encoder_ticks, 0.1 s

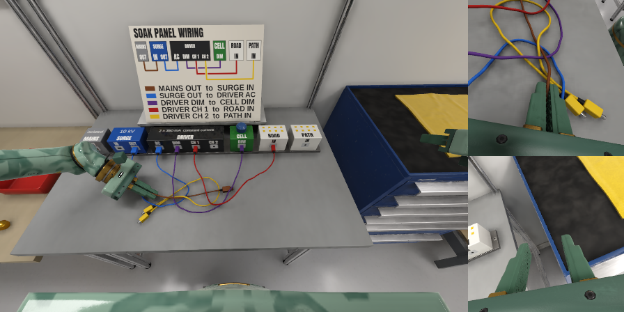R joints 93 104 -98 129 61 -54 -112, 427 -488 235, 74 -15 -65, -19 -98 0, 40. L joints 82 57 -121 84 -46 63 -135, 388 254 29, -20 -74 -64, -97 25 1, 3. Torso joints 393. Base. Head 0 52. Camera 124 -1 563, 61 0 -79, 0 -100 0
3108,3234,937,3513,2740,1434,776,40,2983,2701,668,3009,1527,2770,513,3,393,0,0,2048,2048,2640

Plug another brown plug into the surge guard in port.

3108,3234,937,3514,2740,1433,776,40,3027,2800,667,3067,1514,2768,559,0,393,0,0,2048,2048,2639
